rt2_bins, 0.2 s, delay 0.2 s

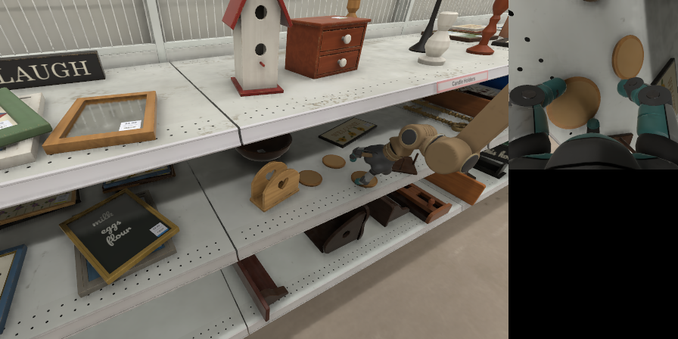R 688 -32 647, 55 10 -83, 56 -78 28, 81, tips 0 -51 120, 41 24 119, -47 27 120. Camera 223 638 1169, 72 -37 -58, -46 -89 0

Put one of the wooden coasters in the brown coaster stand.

0 128 128 128 128 128 128 145 128 126 129 130 130 129 126 129 129
